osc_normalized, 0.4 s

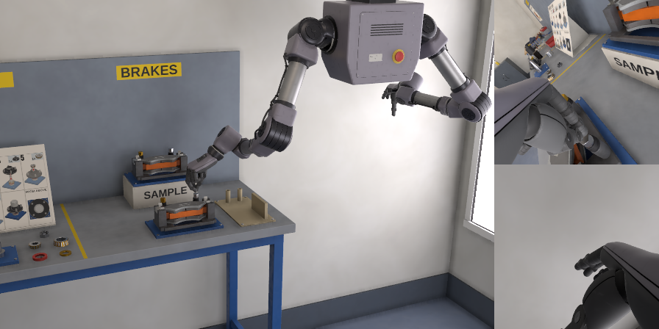R 418 -400 1178, 42 -11 -90, 87 -22 43, 96, tips 15 -12 123, 26 105 124, 5 106 125, -16 106 122, -40 102 103. L 270 531 973, 1 7 -100, -16 -99 -7, 0, tips 12 -47 122, 21 -49 125, 5 -52 125, -12 -43 57, -28 -40 51. Base. Camera -1845 1240 1783, 87 -38 -31, -39 -92 1

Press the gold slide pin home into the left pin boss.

[0.000, 0.000, 0.000, 0.000, 0.000, 0.000, -1.00, 0.000, 0.000, 0.000, 0.000, 0.000, 0.000, 0.000, 0.000, 0.000, 0.000, 0.000, 0.000, 0.000, 0.000, 0.000, -0.004, 0.001, 0.085, 0.000, 0.000, 0.000, 1.00, -0.024, 0.202, 0.081, 0.013, -0.155, 0.056, 0.000, -0.146, 0.057, -0.001, 0.007, 0.011, 0.001, 0.008, 0.015, 0.000, 0.000, 0.000]
